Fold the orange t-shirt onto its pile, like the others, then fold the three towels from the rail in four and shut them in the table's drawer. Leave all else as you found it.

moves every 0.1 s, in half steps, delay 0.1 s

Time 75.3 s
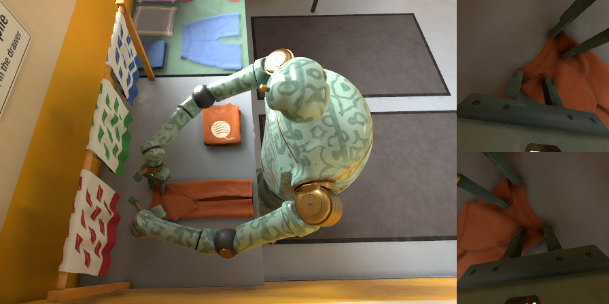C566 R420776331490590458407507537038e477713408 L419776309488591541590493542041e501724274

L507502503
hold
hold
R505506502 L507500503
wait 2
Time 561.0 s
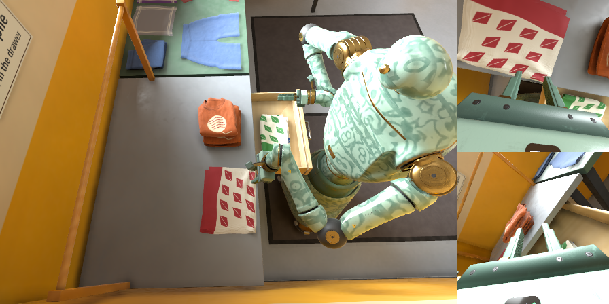C566 R551756439403517514522560577039e586718494 L522755340464593499498500600044e578717279

R431476483530504500500
R429472478531504498500
R428470471531504494500
R426468463529504489500e453508473
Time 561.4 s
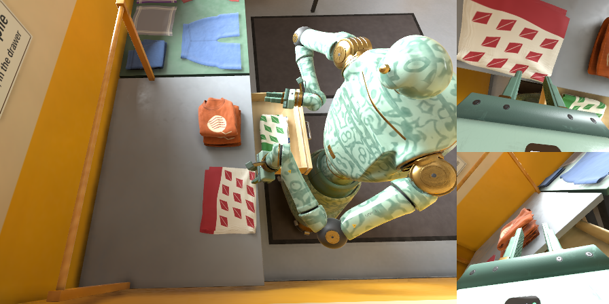C566 R535750434403514522526540588039e578720490 L522755340465593499498500600044e578717280

R428466460527502483500e448506469
R430468456524500480500e450506465
R435472454520500478500e452506464
R443476455516496474500e454502465
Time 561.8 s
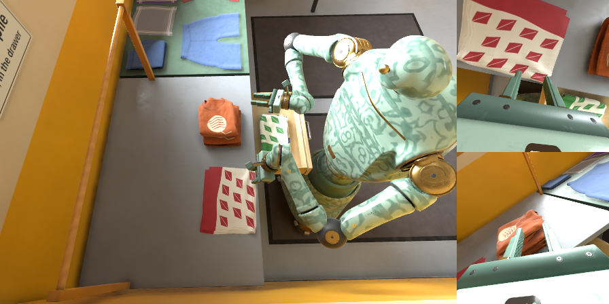C566 R520743425407524527531519593039e568722482 L522755340464593499498500600044e578717280

R452478455508494471500e457498468
R458484456503492469500
R461490459496494470500
R469494462489496471500
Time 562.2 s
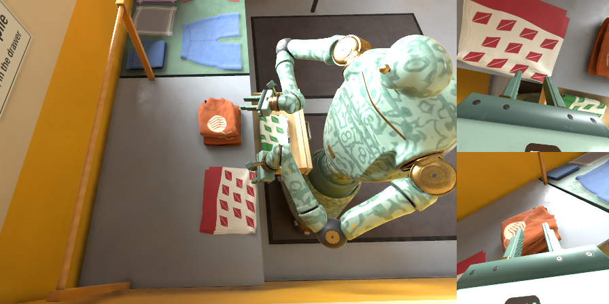C566 R510739416413543524530509595039e559722475 L522755340465593499498500600044e578717280

R472496464483496473500
R474498465481496474500e470478485
R475498463481496474500e466474483
R476500459482500472500e466482474
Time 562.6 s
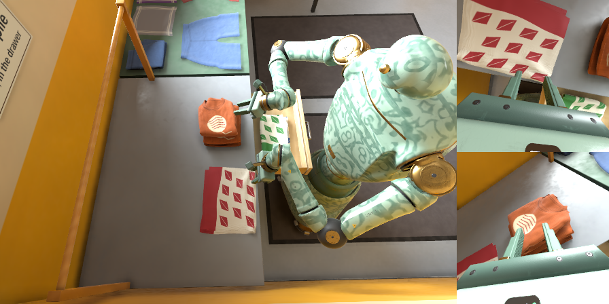C566 R503738408423562515530515594039e553719470 L522755340465593499498500600044e578717280

R476502455482502470500
R475504448482502472500
R477506444483500473500
R478508436490496474500
